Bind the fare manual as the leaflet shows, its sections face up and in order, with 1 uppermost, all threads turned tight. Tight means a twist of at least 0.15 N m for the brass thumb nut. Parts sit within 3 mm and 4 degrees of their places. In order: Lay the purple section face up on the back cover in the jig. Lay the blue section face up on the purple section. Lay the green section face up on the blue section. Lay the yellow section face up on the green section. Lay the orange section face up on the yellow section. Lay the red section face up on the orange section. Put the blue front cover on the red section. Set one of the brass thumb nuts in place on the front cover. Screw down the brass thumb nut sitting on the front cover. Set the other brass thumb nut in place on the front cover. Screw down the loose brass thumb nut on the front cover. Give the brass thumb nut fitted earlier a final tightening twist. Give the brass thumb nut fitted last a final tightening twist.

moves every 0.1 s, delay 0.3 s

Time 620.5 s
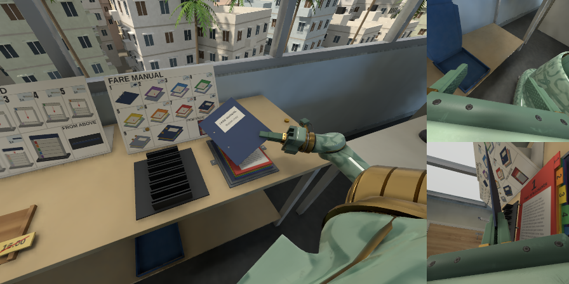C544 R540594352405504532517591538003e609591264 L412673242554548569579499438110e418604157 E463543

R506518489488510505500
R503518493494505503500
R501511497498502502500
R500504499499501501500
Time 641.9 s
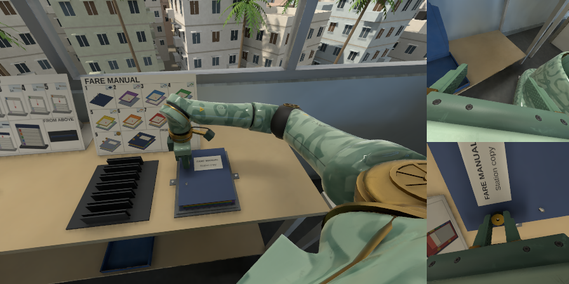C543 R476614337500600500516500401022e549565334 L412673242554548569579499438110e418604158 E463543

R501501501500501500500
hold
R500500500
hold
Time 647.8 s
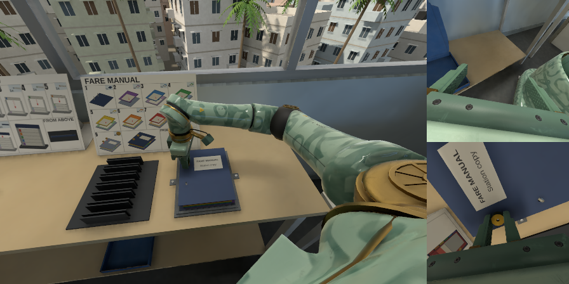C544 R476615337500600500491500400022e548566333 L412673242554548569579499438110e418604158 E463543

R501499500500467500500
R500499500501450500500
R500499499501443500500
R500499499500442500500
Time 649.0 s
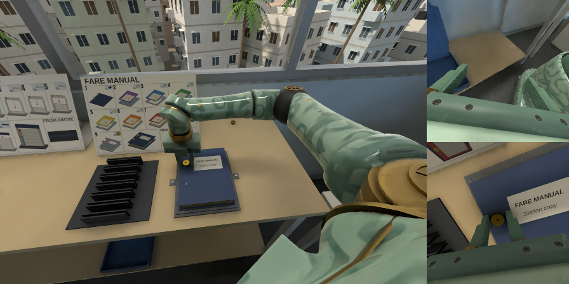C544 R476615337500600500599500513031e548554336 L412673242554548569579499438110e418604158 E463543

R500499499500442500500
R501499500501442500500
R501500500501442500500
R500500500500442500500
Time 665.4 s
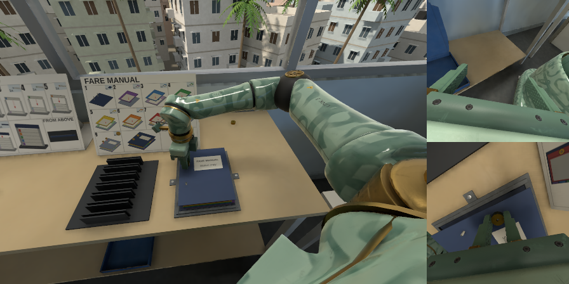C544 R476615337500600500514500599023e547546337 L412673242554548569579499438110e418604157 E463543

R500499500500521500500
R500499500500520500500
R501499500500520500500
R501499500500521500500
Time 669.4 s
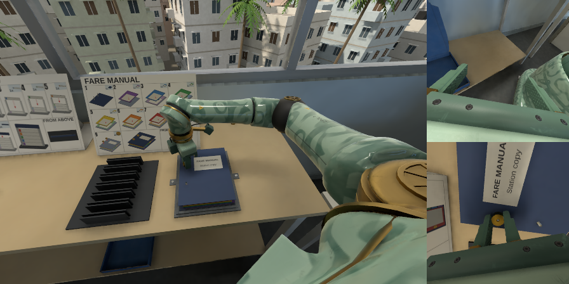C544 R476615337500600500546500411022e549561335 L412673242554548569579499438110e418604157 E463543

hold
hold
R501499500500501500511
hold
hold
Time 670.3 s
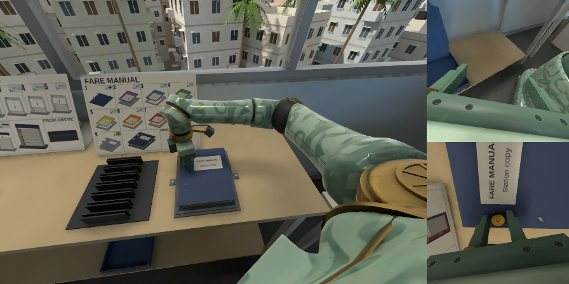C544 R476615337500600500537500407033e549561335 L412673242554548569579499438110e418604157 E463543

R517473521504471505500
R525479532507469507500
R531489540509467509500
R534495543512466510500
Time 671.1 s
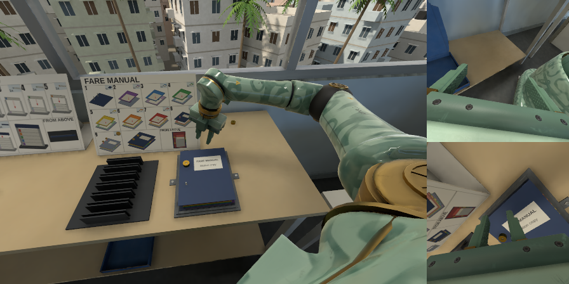C544 R492602358480597511590523463033e570551334 L412673242554548569579499438110e418604157 E463543

R534503544525467508500
R533505543526469507503
R532506543527473506500
R532507541527476505500
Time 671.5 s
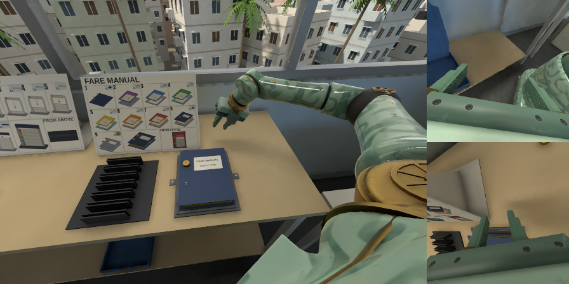C544 R505603376460589523591538515036e590550326 L412673242554548569579499438110e418604157 E463543

R531507538525480503500
R530507536524483502500
R524507531523483501500
R519506524522485499500
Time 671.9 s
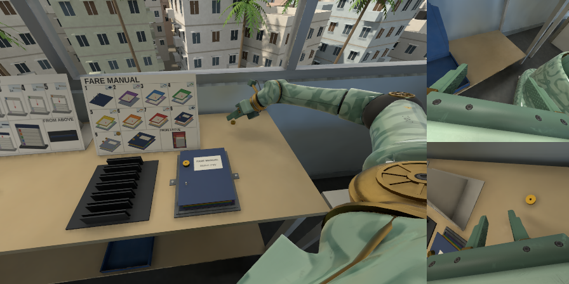C544 R521606396438571534568526568039e597550321 L412673242554548569579499438110e418604157 E463543

R511503513514491499500
R503501504505497500500
R499500500
hold
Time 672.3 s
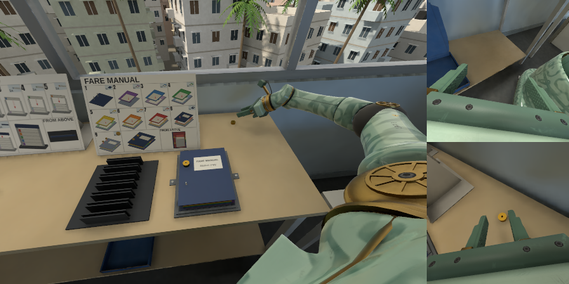C544 R531608409429558540550502587039e595556321 L412673242554548569579499438110e418604157 E463543

hold
hold
R494507502
R488516505
R484522507
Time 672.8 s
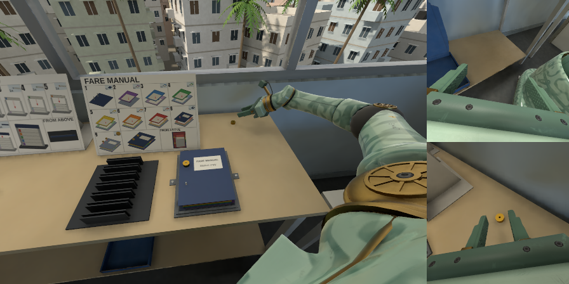C544 R531608409428557540549500587039e594558321 L412673242554548569579499438110e418604157 E463543

R484523507500500500497
R488521505
R493516503
R497512502
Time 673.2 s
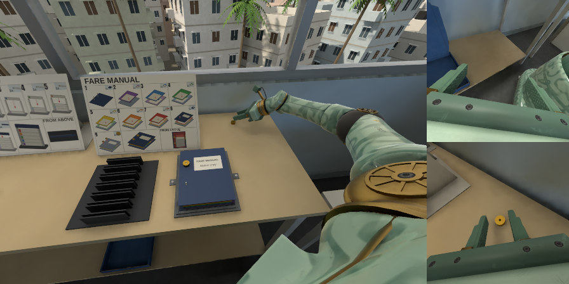C544 R527614411428557540549500587039e589562323 L412673242554548569579499438110e418604157 E463543

R498509501
R499505500
hold
hold
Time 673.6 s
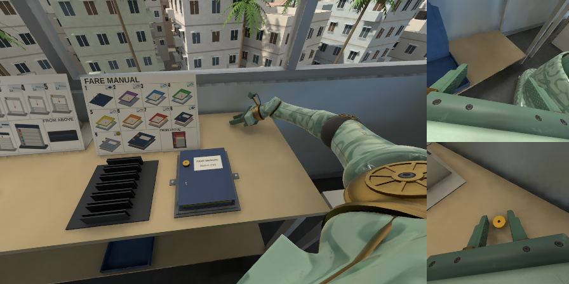C544 R523622413428557540548500587036e582567325 L412673242554548569579499438110e418604157 E463543

R501499500500500500484
hold
hold
hold
hold
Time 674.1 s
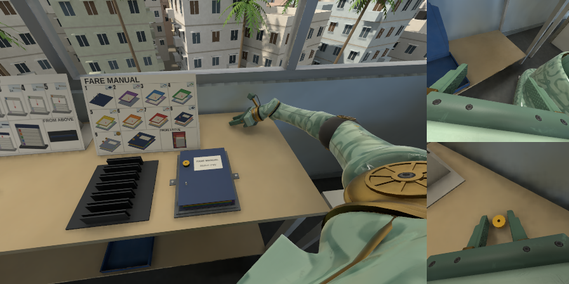C544 R522623413428557540548500587028e581568325 L412673242554548569579499438110e418604157 E463543

hold
R497487493
R493474484
R488466472500498500500
R483464462500494500500
R478473450500487500500
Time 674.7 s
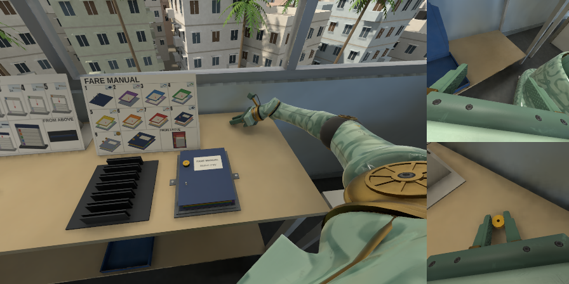C544 R522621412428557540549500587022e583567324 L412673242554548569579499438110e418604157 E463543

R475485441500481500500
R473493437500478500500
R472496436499476500500
R473498435499475500500
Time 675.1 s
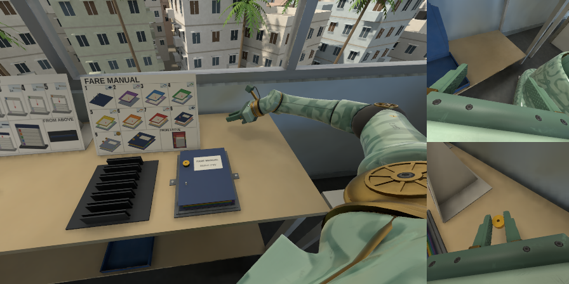C544 R515608396425557533541500591022e596556320 L412673242554548569579499438110e418604158 E463543

R473498434500475501500
R474498434500475501500
R474498434499475500500
R474498434499475500500e488506508
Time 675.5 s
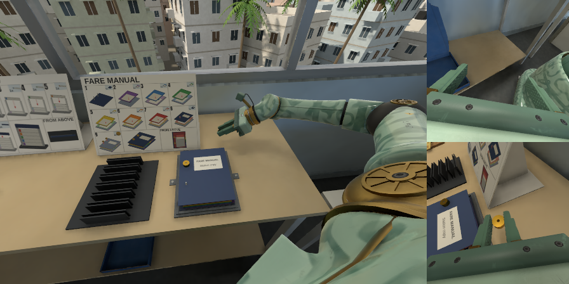C544 R503606368419558506508500600022e600553318 L412673242554548569579499438110e418604157 E463543

R475497437500476500500e487508508
R480497448500481500500e487510507
R486499461499486500500
R493499479499491501500
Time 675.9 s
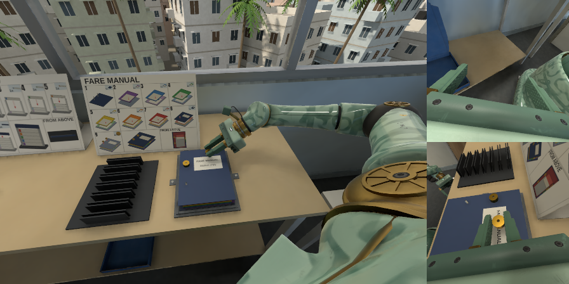C544 R494605343421558481476500597022e597555319 L412673242554548569579499438110e418604157 E463543

R497499492
R499499498500499500500
hold
hold
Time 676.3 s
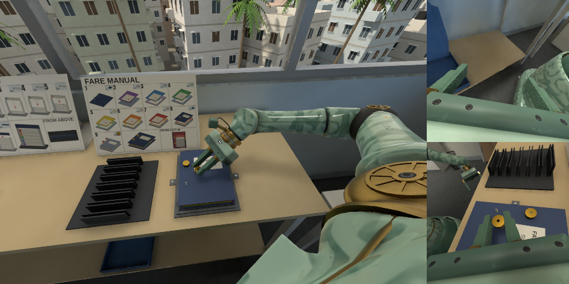C544 R486605323428557460452500587022e593559322 L412673242554548569579499438110e418604158 E463543

hold
R493501495
R486503491
R482505488
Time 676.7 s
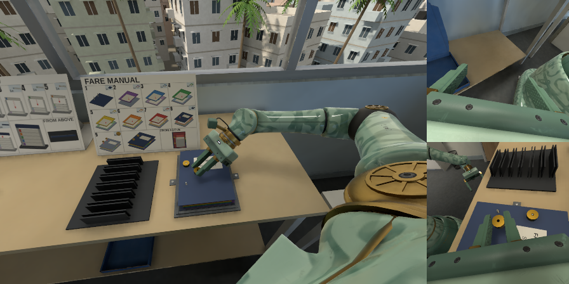C544 R486605322429557460451500587022e592559322 L412673242554548569579499438110e418604158 E463543

R483507488
R488507491
R492506495
R496504498
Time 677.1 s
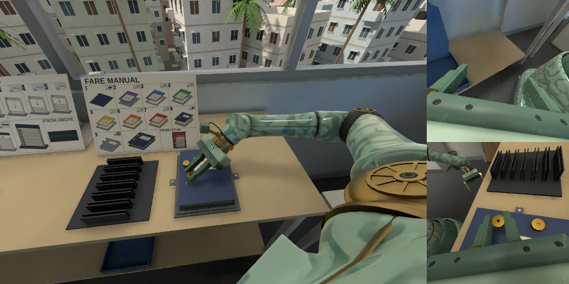C544 R480606319429557459451500587022e589562323 L412673242554548569579499438110e418604158 E463543

hold
hold
hold
R501501500
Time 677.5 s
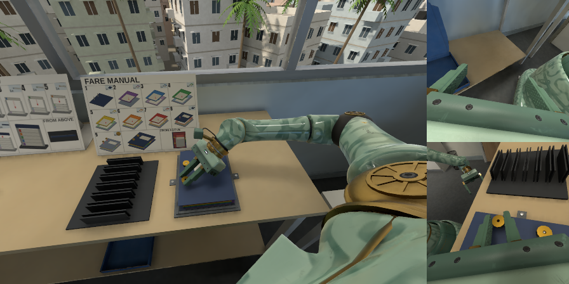C544 R476609316429557460451500587022e586565324 L412673242554548569579499438110e418604158 E463543

hold
R500502500
R500503499
R500504499
R500504500
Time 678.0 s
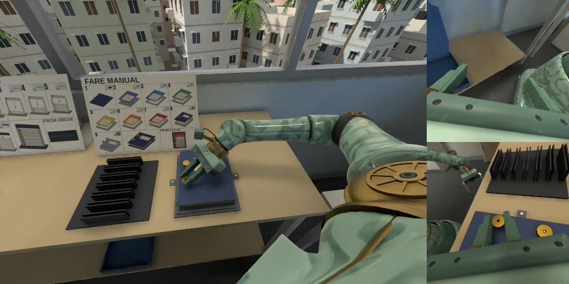C544 R476610316429557460451500587022e586565324 L412673242554548569579499438110e418604158 E463543

hold
hold
hold
R500499500500500500518
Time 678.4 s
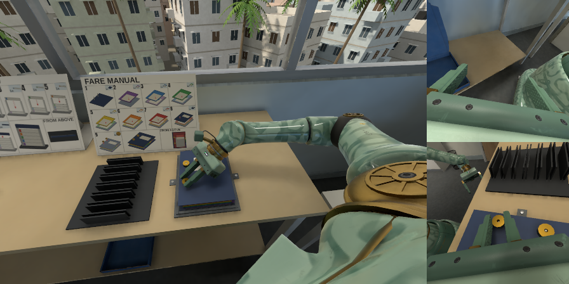C544 R476611316429557460451500587022e585566324 L412673242554548569579499438110e418604158 E463543

hold
hold
hold
R501497499500500500504
R501493499
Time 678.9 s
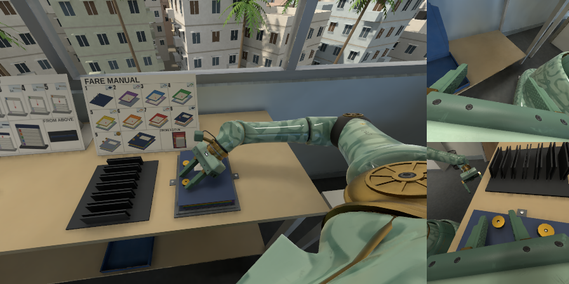C544 R476611316429557460451500587040e585566324 L412673242554548569579499438110e418604158 E463543

R500492500506497498500
R500492500516491494500
R501494499524485490497
R501497499529480485500
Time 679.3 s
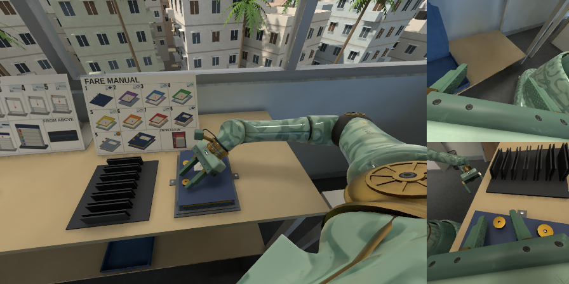C544 R477610316429557460451500587044e586565324 L412673242554548569579499438110e418604158 E463543

R501500501530477481500
R501501501530473478500
R501503500528469477497e444473519
R501504500524467477500
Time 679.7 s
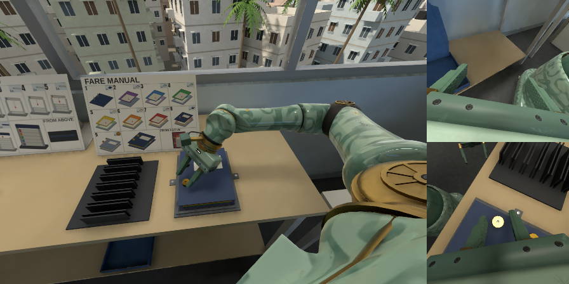C544 R477608316451582471428480567041e579560329 L412673242554548569579499438110e418604158 E463543

R501504501518466481500
R501503500512466487500
R502501499507467492497
R501500499503469496500
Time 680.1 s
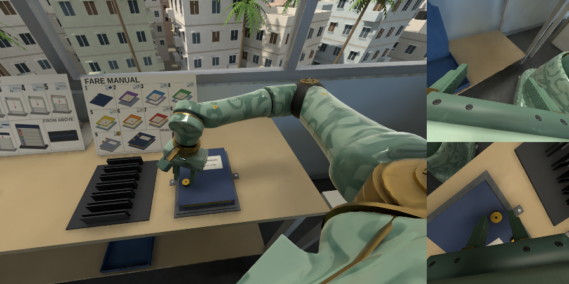C544 R477609317485599491404488525038e556550337 L412673242554548569579499438110e418604158 E463543

R500499499500472499500
R500499500500476500500
R501499500500483500500
R500499499500492500500
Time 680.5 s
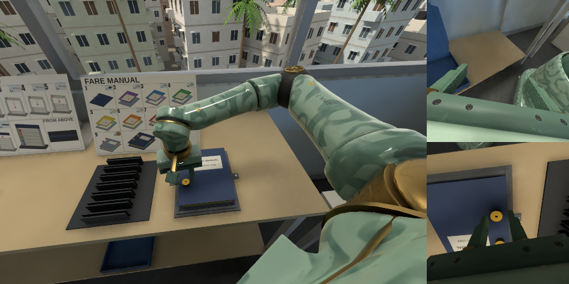C544 R478610317500600500405500470035e546543337 L412673242554548569579499438110e418604158 E463543

hold
R500500500500500500500
hold
hold
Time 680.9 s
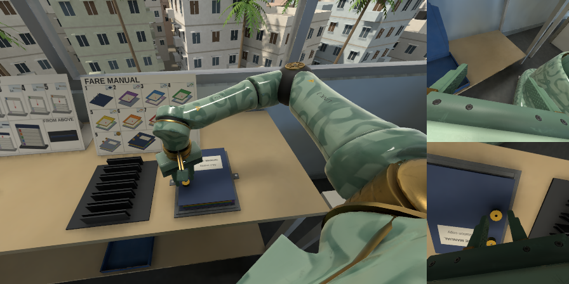C544 R478610317500600500413500451035e546541337 L412673242554548569579499438110e418604158 E463543

R502504501500500500497
R504508502
R503509501
R501508500500500500487
R500506500
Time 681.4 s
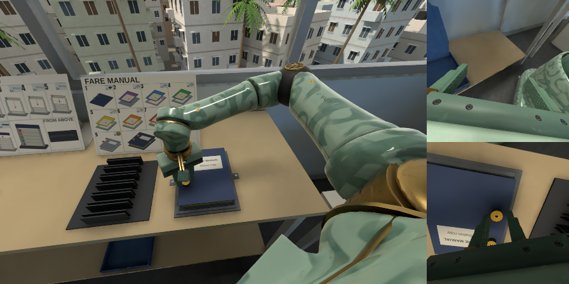C544 R478611317500600500413500451032e546542337 L412673242554548569579499438110e418604158 E463543

R501504500500502500500
R501503500500508500500
R501503500500517500500
R501503500499533500500
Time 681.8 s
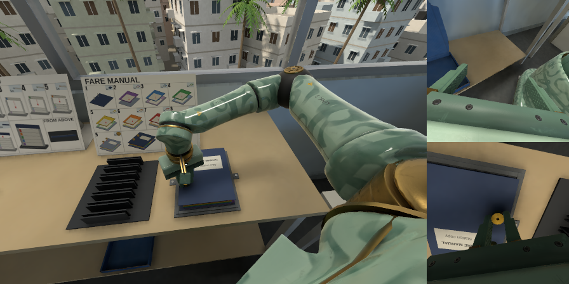C543 R478614318500600500413500451022e546543338 L412673242554548569579499438110e418604158 E463543

R501503500499548500500
R501503500500555500500
R501502500500556500500
R501502500499556500500
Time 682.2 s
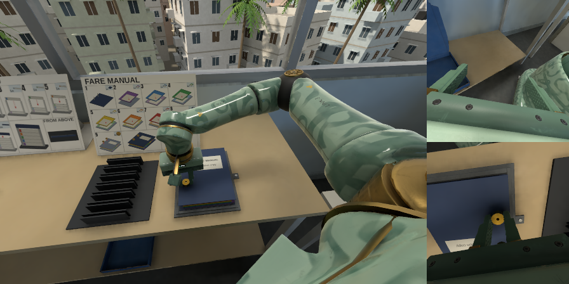C543 R478614318500600500403500476022e547545337 L412673242554548569579499438110e418604158 E463543

R501502500499555500500e503518498
R501502501500555500500
R501502501500555500500
R501502501500556500500
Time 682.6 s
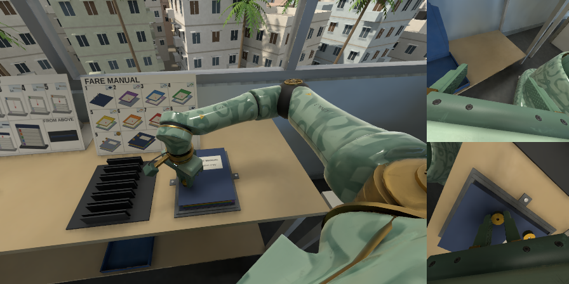C544 R478614317500600500417500556022e548550337 L412673242554548569579499438110e418604158 E463543

R501502501500556500500
R501502501500556500500
R501502501500556500500
R501502501500555500500
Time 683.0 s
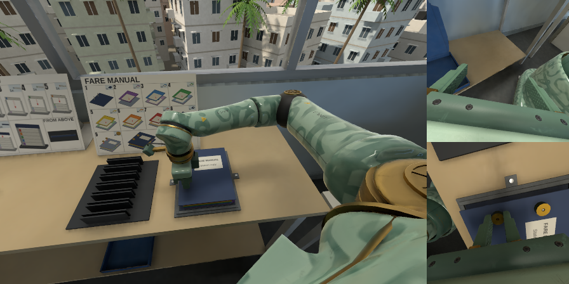C543 R479614317500600500485500599022e549557336 L412673242554548569579499438110e418604157 E463543

R501502501500556500500
R501502502500556500500e501509497
R501502502500556500500e501504498
R501502502500555500500e501501499
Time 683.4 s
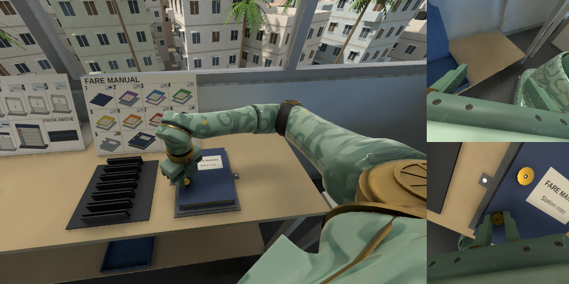C543 R479614317500600500564500577022e549563334 L412673242554548569579499438110e418604158 E463543

R501502502500556500500e500500500
R501502502500556500500e500501500
R502502502500555499500e500501500
R502501502499555499500e500500500
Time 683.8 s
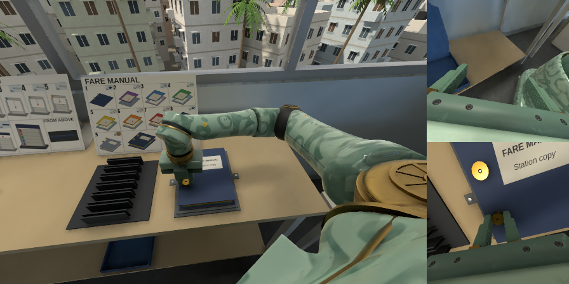C543 R478614317499600500600501494022e549565334 L412673242554548569579499438110e418604158 E463543

R502501501500554500500e501500500
R501501501500543500500e501499500
R501501501500529500500
R502501501500515499500
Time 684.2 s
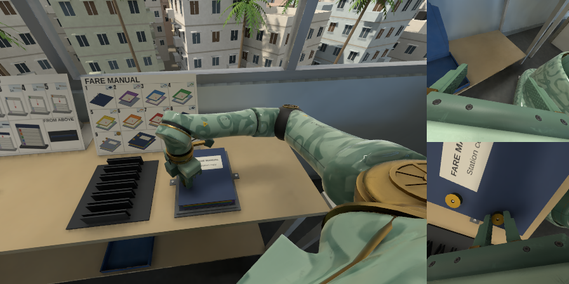C543 R478614317500600499563500422022e549565333 L412673242554548569579499438110e418604158 E463543

hold
hold
R501500500500500500500
hold
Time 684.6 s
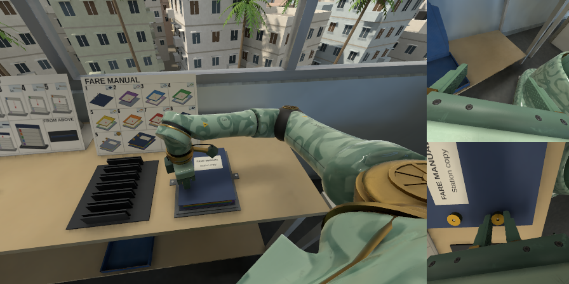C544 R478614317500600500531500405022e549566333 L412673242554548569579499438110e418604158 E463543

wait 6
R500500500500499500509
R501500501501494500500
R501501501501486500500
R501500500500468500500
R500500500500451500500
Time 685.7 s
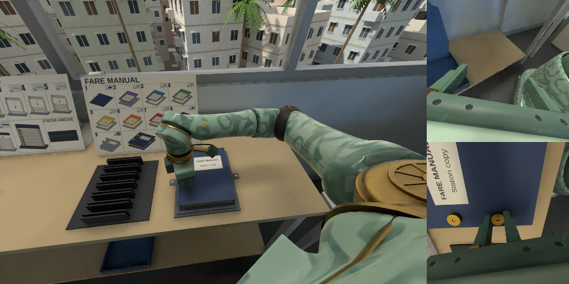C544 R478614317500600500533500406031e549566333 L412673242554548569579499438110e418604158 E463543

R500499500501444500500
R500499499501442500500
R500499499500442500500
R500499500500442500500
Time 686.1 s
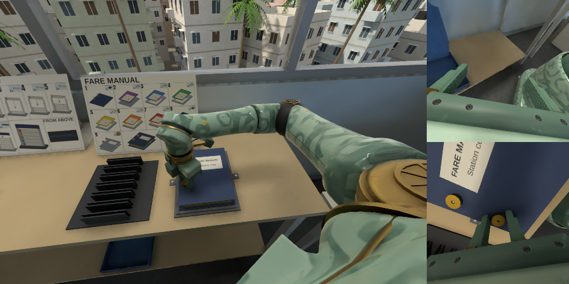C544 R478615318500600500578500438031e549562334 L412673242554548569579499438110e418604158 E463543

R500499500500442500500
R500500500501442500500
R500500499501442500500
R500499499500442500500
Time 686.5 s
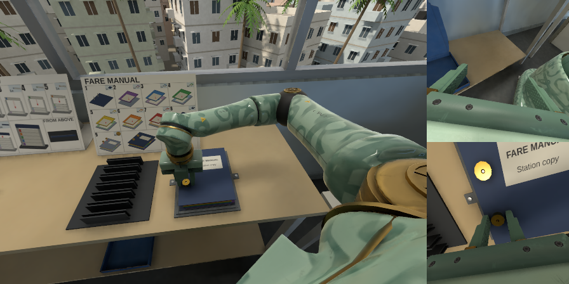C544 R478615318500600500598500521031e549555336 L412673242554548569579499438110e418604158 E463543

R500499500500442500500
R500499500500443500500
R500499499500442500500
R500499500500442500500
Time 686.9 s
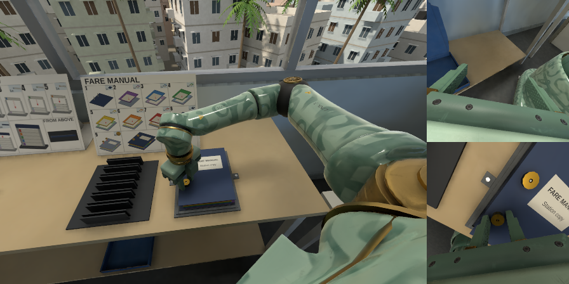C544 R478615318500600500545500589031e547549337 L412673242554548569579499438110e418604158 E463543

R501500500500443500500
R501500500500442500500
R500499499500442500500
R500499499500443500500
